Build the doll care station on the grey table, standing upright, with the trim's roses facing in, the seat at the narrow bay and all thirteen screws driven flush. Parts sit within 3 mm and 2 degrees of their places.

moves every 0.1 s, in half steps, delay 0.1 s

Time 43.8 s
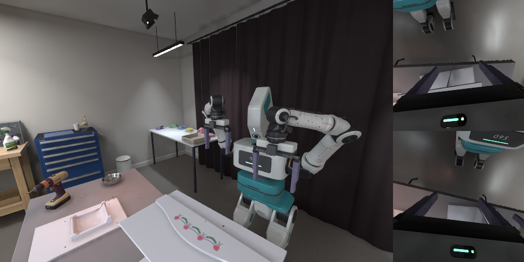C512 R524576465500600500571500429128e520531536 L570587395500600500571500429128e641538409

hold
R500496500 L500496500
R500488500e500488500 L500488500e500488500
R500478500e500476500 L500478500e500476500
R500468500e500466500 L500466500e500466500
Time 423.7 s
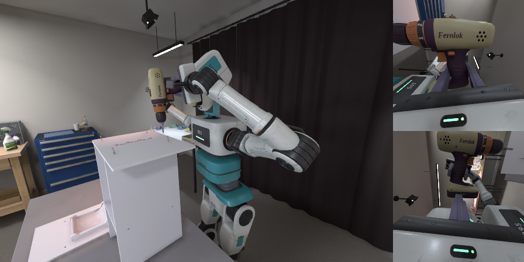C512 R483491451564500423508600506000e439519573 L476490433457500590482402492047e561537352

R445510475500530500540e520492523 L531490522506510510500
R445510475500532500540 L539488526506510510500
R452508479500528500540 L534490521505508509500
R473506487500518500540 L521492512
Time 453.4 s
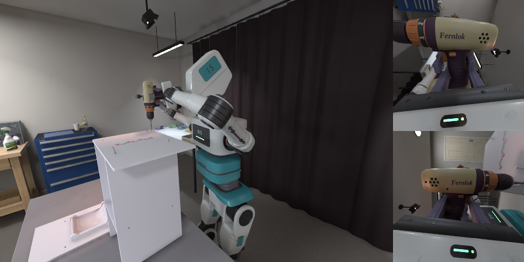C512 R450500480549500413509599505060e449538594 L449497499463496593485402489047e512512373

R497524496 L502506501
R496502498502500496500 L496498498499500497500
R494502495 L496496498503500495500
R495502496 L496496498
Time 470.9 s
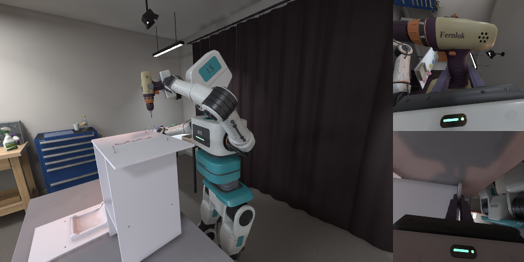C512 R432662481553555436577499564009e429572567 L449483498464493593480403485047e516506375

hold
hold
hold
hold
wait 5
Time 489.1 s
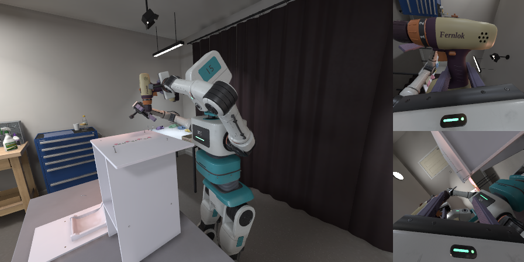C512 R426524501551512415553574542090e450546596 L445486500459498591481402490047e517503379

R522396518460506550500 L500502496
R521406517463504544500 L500504496499498502500
R517424515472502535500 L500502496497498501500
R513444509479502525500 L501502498
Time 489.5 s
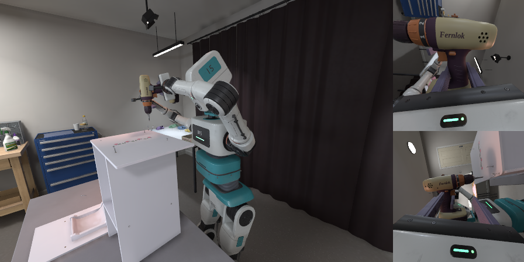C512 R430501505545504411521597514090e451544597 L445489499457499590482402490047e517503378

R507470504488502512500
R504490502
hold
R502500501500500500500
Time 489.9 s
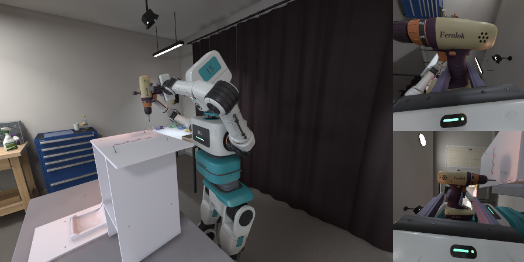C512 R432494506543500410509599504090e451543597 L445490499457500590481402491047e518502378

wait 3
R511506478500498500500 L496504509505500507500
R521510457500496500500 L492512516512500512500
R523510449500496500500 L493510510509500509500
R522510451500496500500 L497498501
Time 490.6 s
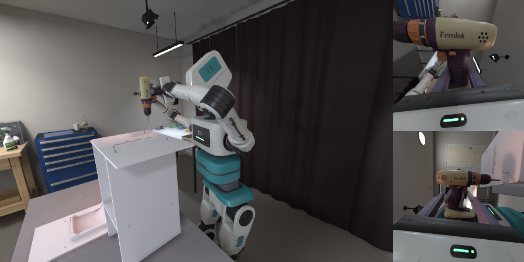C512 R434495502544500410509599504090e450543596 L444491501457494590486402487047e513507377

R527506453
R528504456500498500500e497490496
R523502458
R522500460
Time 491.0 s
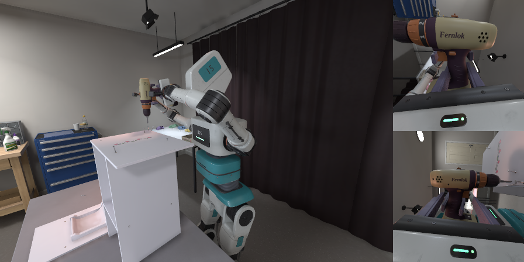C512 R440497490547500412509599505090e448541594 L444492501457493590487402486047e511508377

R522502460
R521500466
R514498480
hold
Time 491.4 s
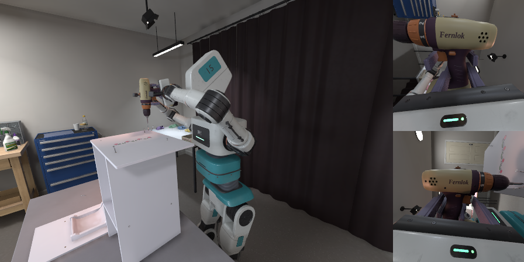C512 R444497482547500412509599505090e447540593 L443492501457493590487402486047e511508377

L502494501
hold
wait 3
R502506496 L504500497
R501512494 L503506495
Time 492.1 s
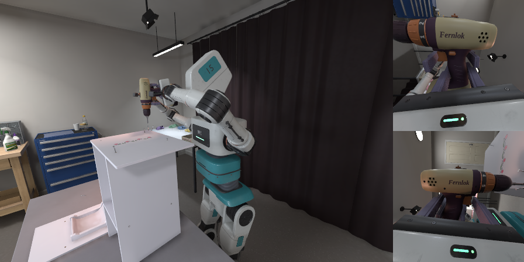C512 R444497482547500412509599505090e447540593 L443492501457493590487402486047e511509377

R503512495 L501508494
R504510497 L501506498
R503510499 L502504501
R502510501 L504502502
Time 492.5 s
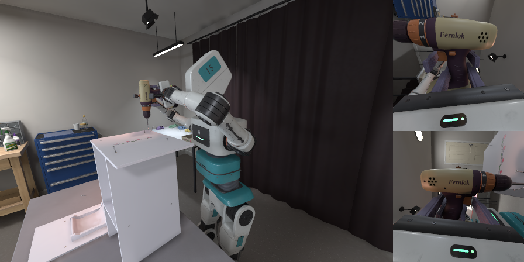C512 R444499481547500411509599505090e447541593 L443495500457492590487402485047e511510376

L502500501
R502502501
R503500504 L503496504
R502498505
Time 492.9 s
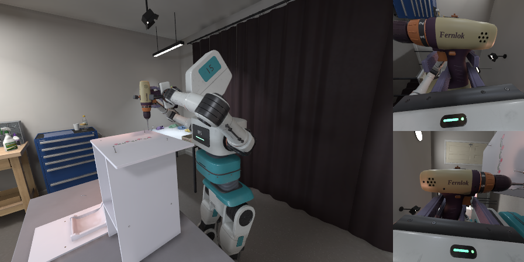C512 R444501481547500412509599505090e447542594 L443496500457493590487402486047e510511375

R502498505 L504496506
R502500505 L504494506
R503500504501500498500 L502496505501500498500
hold
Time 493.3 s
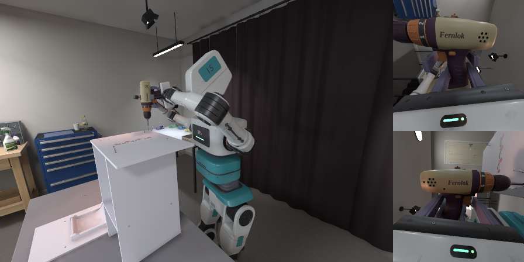C512 R444501482547500411509599505090e448542594 L444496501457493590487402486047e510510376

R503500499 L502496501503500499500
R503502499
L503498499
L502498501502500496500
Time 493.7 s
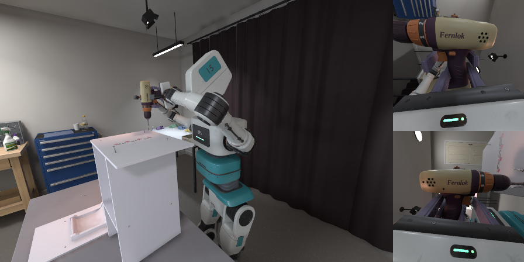C512 R444501482547500411510599505090e448542594 L444496502457492590487402485047e510510376

hold
L500498500
hold
R500500500501500498460
